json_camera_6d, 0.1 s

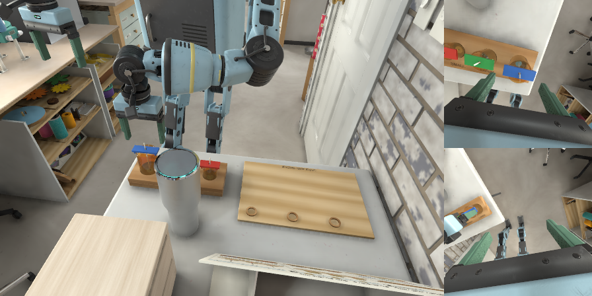R -415 -233 703, -2 76 65, -93 -24 26, 110. L -214 -32 750, -3 76 65, -99 -11 8, 88. Base. Camera 620, 2 -76 -65
{"right": {"position": [-0.415, -0.233, 0.703], "rotation": [-0.354, 0.605, -0.713, -0.935, -0.242, 0.259], "gripper": 0.110}, "left": {"position": [-0.214, -0.032, 0.750], "rotation": [-0.132, 0.640, -0.757, -0.991, -0.110, 0.080], "gripper": 0.088}, "base": [0.000, 0.000, 0.000]}

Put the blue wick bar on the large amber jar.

{"right": {"position": [-0.414, -0.234, 0.703], "rotation": [-0.355, 0.605, -0.713, -0.935, -0.243, 0.259], "gripper": 0.110}, "left": {"position": [-0.204, -0.076, 0.746], "rotation": [-0.131, 0.642, -0.755, -0.991, -0.108, 0.081], "gripper": 0.088}, "base": [0.000, 0.000, 0.000]}
